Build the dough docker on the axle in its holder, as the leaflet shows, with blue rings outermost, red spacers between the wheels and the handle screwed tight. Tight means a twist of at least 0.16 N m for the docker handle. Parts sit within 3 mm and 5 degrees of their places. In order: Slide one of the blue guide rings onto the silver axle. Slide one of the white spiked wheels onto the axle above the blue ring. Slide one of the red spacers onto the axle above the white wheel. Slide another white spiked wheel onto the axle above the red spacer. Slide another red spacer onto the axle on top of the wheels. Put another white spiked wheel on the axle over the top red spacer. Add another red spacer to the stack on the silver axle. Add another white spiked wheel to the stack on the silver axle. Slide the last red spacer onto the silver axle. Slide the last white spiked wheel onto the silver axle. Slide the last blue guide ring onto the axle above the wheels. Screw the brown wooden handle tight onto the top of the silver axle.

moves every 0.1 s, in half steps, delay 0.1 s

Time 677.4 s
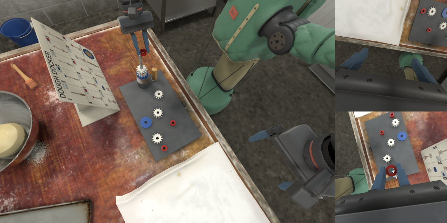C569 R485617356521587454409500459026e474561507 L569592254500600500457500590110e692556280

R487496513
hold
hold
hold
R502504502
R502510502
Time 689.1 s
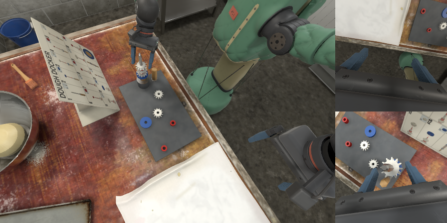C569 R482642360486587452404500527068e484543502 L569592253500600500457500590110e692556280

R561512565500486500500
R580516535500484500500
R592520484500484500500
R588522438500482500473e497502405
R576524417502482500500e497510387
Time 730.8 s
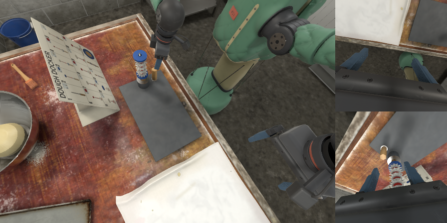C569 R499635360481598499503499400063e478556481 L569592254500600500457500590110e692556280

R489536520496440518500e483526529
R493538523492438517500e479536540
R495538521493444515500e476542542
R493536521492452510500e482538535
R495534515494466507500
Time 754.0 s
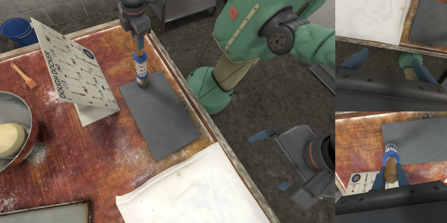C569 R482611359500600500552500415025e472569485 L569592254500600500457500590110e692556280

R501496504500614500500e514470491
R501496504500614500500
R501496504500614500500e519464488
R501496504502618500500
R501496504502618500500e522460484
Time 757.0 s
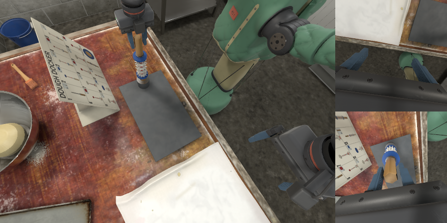C569 R482611359500600500590500544037e516513475 L569592254500600500457500590110e692556280

R502498502500402500500
R499498504500382500500e427560514
R499498504500384500500
R503498503500380500500
R502498502500380500500e441564505
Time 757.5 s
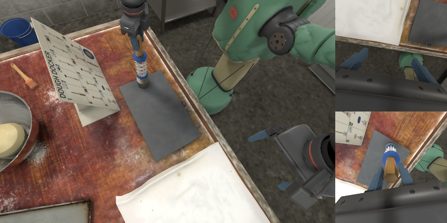C569 R481611359500600500523500597037e503523481 L569592254500600500457500590110e692555280

R502496502500380500500
R502496502498380500500e451562499
R501498504498384500500
R501498504500382500500
R501498504500384500500e459558491
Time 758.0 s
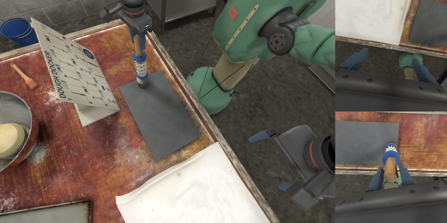C569 R482611359500600500424500565037e490537485 L569592254500600500457500590110e692556280

R502498502500380500500
R502498502500380500500e468554489
R502498502500380500500
R502496502500380500500
R502498502500382500500e472554486
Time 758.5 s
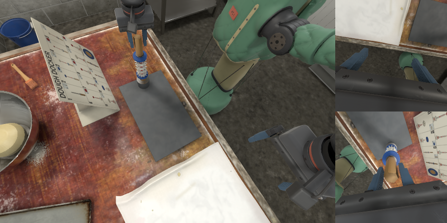C569 R481611359500600500407500463037e481550486 L569592254500600500457500590110e692556280

R501500504500380500500
R501498504500382500500e479546485
R502498502500384500500
R502496502500386500500e484544482
R502498502500386498500
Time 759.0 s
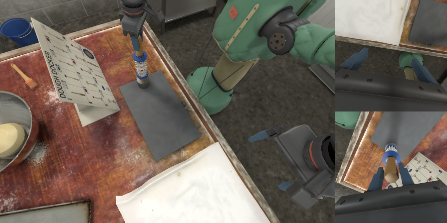C569 R481611359500600500489500401037e475562486 L569592254500600500457500590110e692556280

R502498502500386500500e486542482
R501498504500386500500
R501496504500390500500e489536483
R502498502500420500500
R502496502500462500476
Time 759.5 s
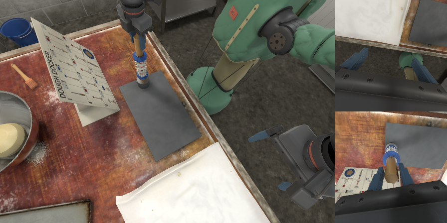C569 R481611359500600500579500438037e471572485 L569592254500600500457500590110e692556280

hold
hold
hold
hold
hold
R502498502500548500500
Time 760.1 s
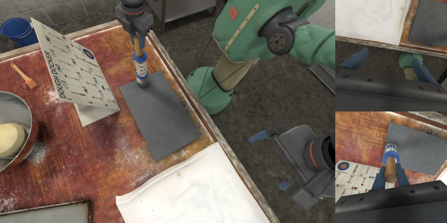C569 R481611359500600500584500445025e471573484 L569592254500600500457500590110e692556280

R502498502500594500500e508478492
R502498502500612500500
R501498504500612500500e514468493
R501498504500614500500
R501498504500612500500
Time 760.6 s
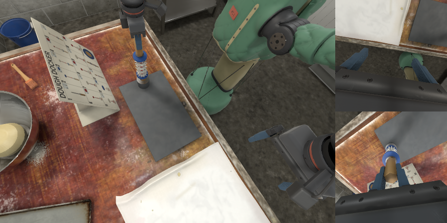C569 R482611359500600500514500401025e473566486 L569592254500600500457500590110e692556280

R502498502500614500500e515468487
R501498504502618500500
R501498504502620500500e522462486
R501498504500620500500
R501498504502618500500e524460485
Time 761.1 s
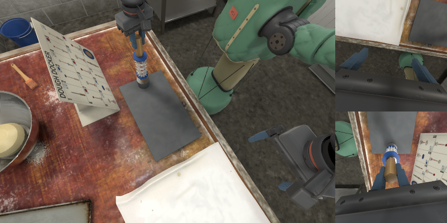C569 R482611359500600499420500440025e478556486 L569592254500600500457500590110e692556280

R501498504502620500500
R501498504502620500500e529456480
R501498504502620500500
R501498504502620500500e532456476
R501498504500620500500
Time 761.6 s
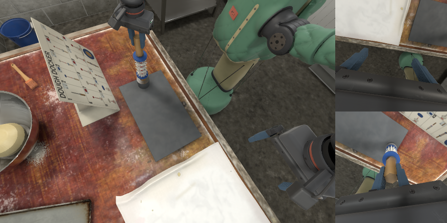C569 R481611359500600500410500543025e485544486 L569592254500600500457500590110e692556280

R503498503500618500500e539454474
R503498503502618500500
R502498502502620500500
R501498504500620500500e547454465
R501498504500620500500
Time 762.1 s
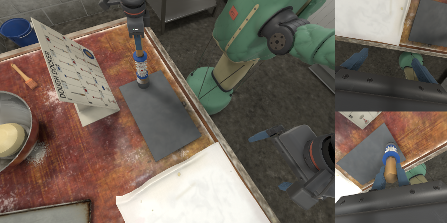C569 R481611359500600500497500600025e496530483 L569592254500600500457500590110e692556280

R501498504500618500500
R502498502500618500500e556456453
R502498502500618500500
R502498502502582500500
R501498504500538500512
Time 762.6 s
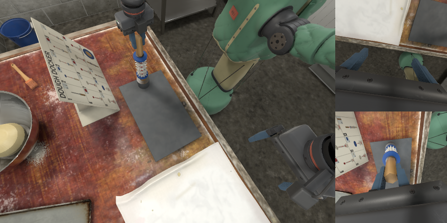C569 R482611359500600500586500551025e512516477 L569592254500600500457500590110e692555280

hold
hold
R501498504500500500500
hold
hold
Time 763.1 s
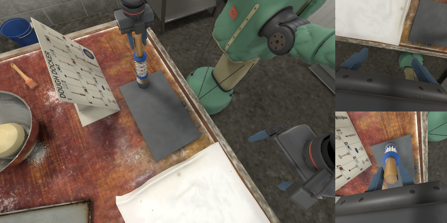C569 R481612359500600500590500544037e514514476 L569592254500600500457500590110e692555280

R502496502
hold
hold
R502498502500452500500
R502498502500402500500
R499498504500384500500e432560511
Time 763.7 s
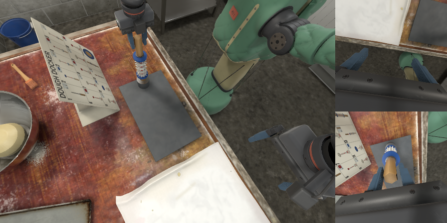C569 R482611359500600500583500556037e512515477 L569592254500600500457500590110e692555280

R499498504500384500500
R502496502500382500500
R503496503500382500500e442564503
R502498502500380500500
R502498502500380500500e451562497
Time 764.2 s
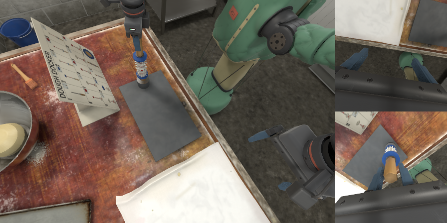C569 R481611359500600500490500600037e496529483 L569592254500600500457500590110e692556280

R499498504498382500500
R502498502498382500500e458558495
R501498504500382500500
R503498503500380500500
R502498502500382500500e468556489
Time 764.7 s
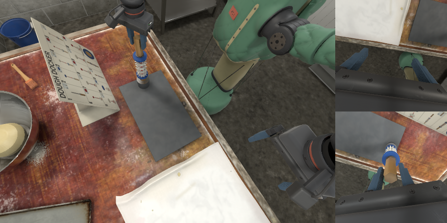C569 R481611359500600500407500536037e485543486 L569592254500600500457500590110e692556280

R502498502500380500500
R502496502500380500500e474550486
R501498504500382500500
R502498502500384500500
R502498502500380500500e477550483
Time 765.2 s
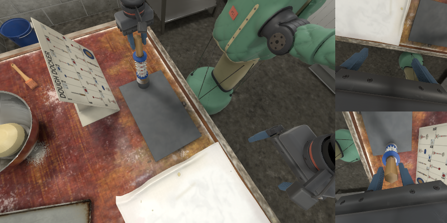C569 R481611359500600500424500435037e478556486 L569592254500600500457500590110e692556280

R502498502500384500500
R501498504500388500500e483544484
R501498504500388500500
R502496502500388500500e487540483
R502498502500388500500
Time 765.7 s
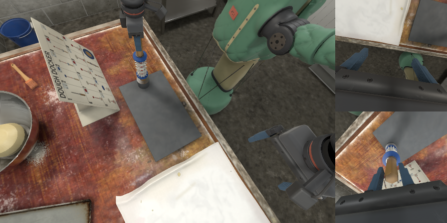C569 R481611359500600500521500402037e473567486 L569592254500600500457500590110e692556280

R502498502500388500500e490536481
R501498504500420500500
R501496504500464500476
hold
R502498502
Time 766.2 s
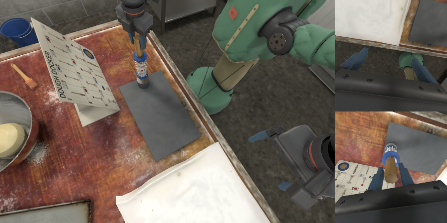C569 R481611359500600500583500445034e471573485 L569592254500600500457500590110e692556280

hold
hold
hold
R501498504500546500500
R501498504500592500500e508480492
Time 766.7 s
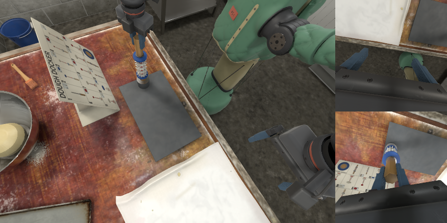C569 R482611359500600500582500442025e471573484 L569592254500600500457500590110e692556280

R502498502500614500500
R502498502500614500500e512470490
R502498502500612500500
R501498504500614500500e514468491
R499498504500612500500
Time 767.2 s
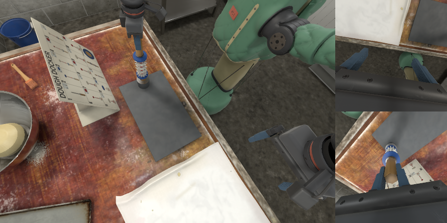C569 R482611359500600500493500400025e474565486 L569592254500600500457500590110e692556280

R501498504500612500500e517468489
R501498504500614500500
R501498504500612500500e520464486
R501498504500612500500
R501498504502612500500e522464483
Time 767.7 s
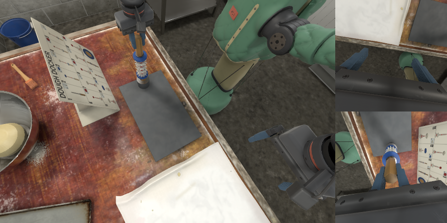C569 R481611359500600499411500455025e479555487 L569592254500600500457500590110e692556280

R501498504502612500500
R502498502500612500500e527460479
R501498504500612500500
R501498504500614500500e532458476
R501498504502614500500
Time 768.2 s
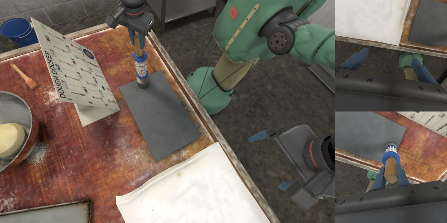C569 R481611359500600499416500554025e486543486 L569592254500600500457500590110e692556280

R503498503502612500500e537458471
R502498502500614500500
R501498504500614500500e542456468
R501498504500612498500
R502498502500612500500
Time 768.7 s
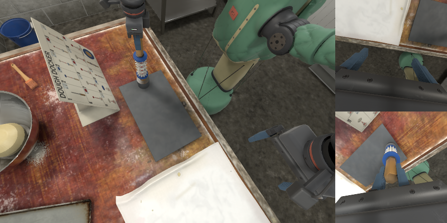C569 R481612359500600500504500600025e496530483 L569592254500600500457500590110e692556280

R502498502502610500500e550458458
R502498502500604500500
R501498504500566500500
R501498504500524500512
hold
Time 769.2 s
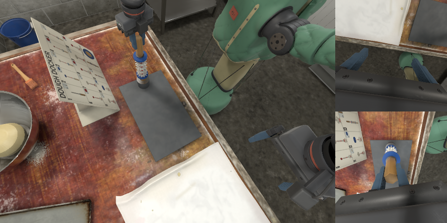C569 R482612359500600500575500566025e509518478 L570592253500600500457500590110e692556280

hold
hold
hold
hold
hold
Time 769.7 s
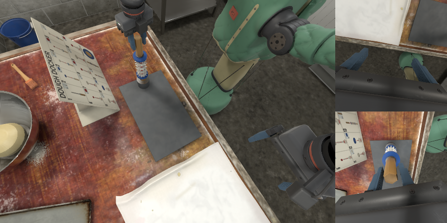C569 R481612359500600500575500566037e509518478 L569592254500600500457500590110e692556280

R502498502500462500500
R501498504500424500500
R499498504500406500500e448550503
R499498504500406500500
R503496503500406500500
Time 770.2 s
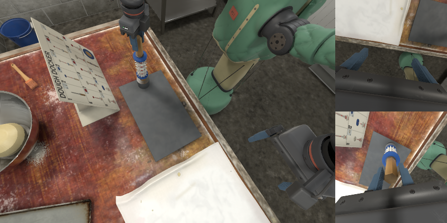C569 R481612359500600500531500595037e502524481 L569592254500600500457500590110e692555280

R503496503500410500500
R502498502500442500500
R502498502498480500476
R502496502498498500500
hold
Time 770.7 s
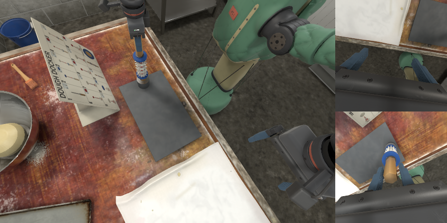C569 R481612359500600500480500598030e494532484 L569592254500600500457500590110e692556280

hold
hold
hold
R502498502500524500500e509494477
R502498502500548500500
R501498504500566500500
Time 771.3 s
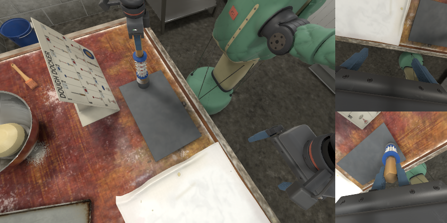C569 R481612359500600500492500600025e495531484 L569592254500600500457500590110e692556280

R501498504500572500500
R501498504500568500500
R501498504500554500500e525480471
R501498504500540500500
R501498504500532500500
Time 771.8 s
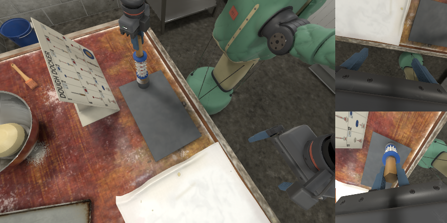C569 R482612359500600499546500589025e503523481 L569592254500600500457500590110e692556280

R501496504500520500500
hold
hold
R501496504500502500525
hold
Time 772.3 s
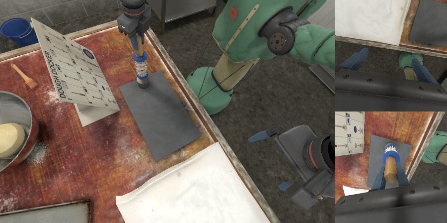C569 R481612359500600500555500583025e505521480 L569592254500600500457500590110e692556280

hold
R502498502
R502494502
R502476502
R502452502500500500530
R502428502
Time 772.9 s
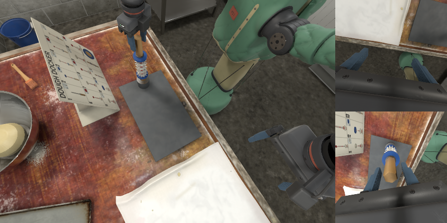C569 R482610359500600500556500583050e505521480 L569592254500600500457500590110e692556280

R501412504
R501404504
R501408504
R500422502
R500442502
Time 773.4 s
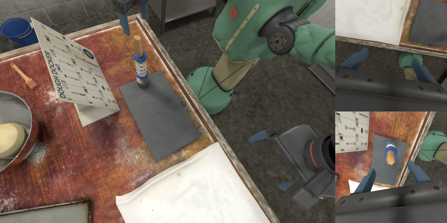C569 R482588359500600500556500583080e510516483 L569592254500600500457500590110e692556280

R502460502
R501476504e506500481
R501488504
hold
hold
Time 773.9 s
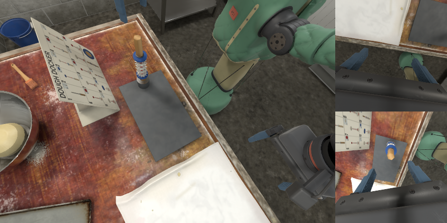C569 R481579359500600500556500583080e513514483 L569592254500600500457500590110e692556280

hold
hold
hold
hold
hold
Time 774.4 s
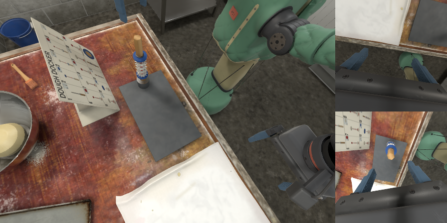C569 R481579359500600500556500583080e513514483 L569592254500600500457500590110e692556280

hold
hold
hold
hold
hold
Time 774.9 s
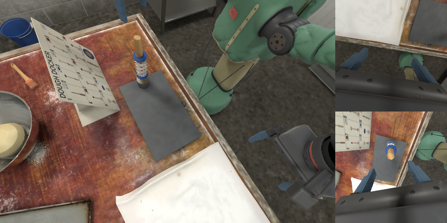C569 R481579359500600500556500583080e513514483 L569592254500600500457500590110e692556280

done
